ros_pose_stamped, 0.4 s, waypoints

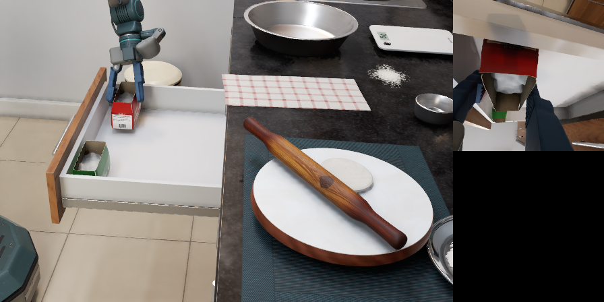R 580 141 77, 20 -57 -79, 97 1 24, 68. Camera 830 -1340 845, 0 85 -53, 100 3 6
pose: {position: {x: 0.5795, y: 0.1410, z: 0.0774}, orientation: {x: 0.693, y: 0.646, z: -0.131, w: 0.293}}
gripper: {position: 0.0677}

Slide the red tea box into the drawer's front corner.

pose: {position: {x: 0.5785, y: 0.1441, z: 0.0741}, orientation: {x: 0.693, y: 0.645, z: -0.133, w: 0.292}}
gripper: {position: 0.0622}
